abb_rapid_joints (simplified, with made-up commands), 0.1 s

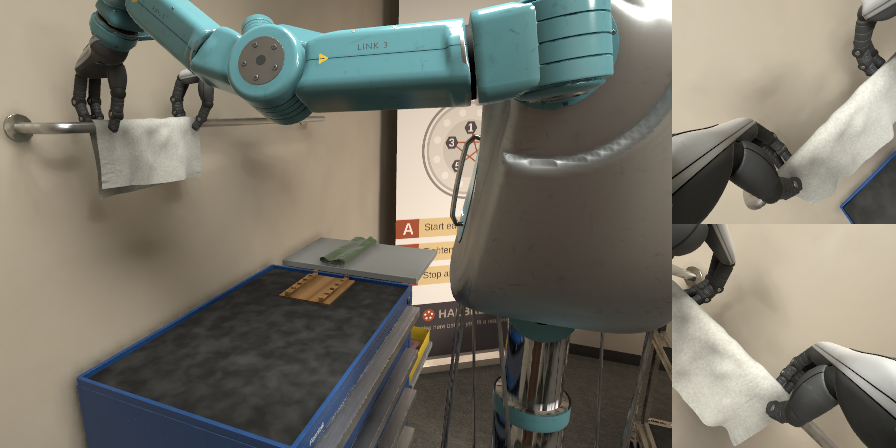R joints 96 -8 -83 40 45 -58 53, 685 43 1427, 35 3 -94, 93 7 35, 21, tips 15 28 125, 21 65 126, 4 64 126. L joints 81 10 -20 46 22 -83 4, 684 240 1427, 7 0 -100, -100 6 -7, 23, tips 16 -28 124, 21 -67 125, 4 -66 125. Torso joints 600. Base. Camera 27 760 1439, 40 -88 -24, -91 -41 -1
T_ROB_R: MoveAbsJ [95.8,-8.0,-82.6,39.9,45.1,-58.5,53.4], v10, fine, tool0;
T_ROB_R: g_MoveTo 21.5;
T_ROB_R: Set_thumb [15.4,28.4,124.6];
T_ROB_R: Set_index [21.0,65.3,125.6];
T_ROB_R: Set_middle [4.0,64.5,125.6];
T_ROB_L: MoveAbsJ [81.3,10.0,-19.5,46.1,22.1,-82.8,4.0], v10, fine, tool0;
T_ROB_L: g_MoveTo 23.4;
T_ROB_L: Set_thumb [15.5,-28.0,124.4];
T_ROB_L: Set_index [21.1,-66.6,125.1];
T_ROB_L: Set_middle [4.1,-66.2,125.0];
Set_torso [599.7];
Set_base [0.0,0.0,0.0];

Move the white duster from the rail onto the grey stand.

T_ROB_R: MoveAbsJ [95.8,-7.8,-82.6,40.4,45.0,-58.7,53.7], v20, fine, tool0;
T_ROB_R: g_MoveTo 2.6;
T_ROB_R: Set_thumb [15.4,33.4,124.5];
T_ROB_R: Set_index [21.0,59.3,125.7];
T_ROB_R: Set_middle [4.0,58.5,125.6];
T_ROB_L: MoveAbsJ [81.1,10.1,-19.5,46.6,22.1,-83.0,4.1], v20, fine, tool0;
T_ROB_L: g_MoveTo 16.6;
T_ROB_L: Set_thumb [15.5,-32.0,124.4];
T_ROB_L: Set_index [21.1,-62.6,125.1];
T_ROB_L: Set_middle [4.1,-62.2,125.0];
Set_base [0.0,-0.1,0.0];
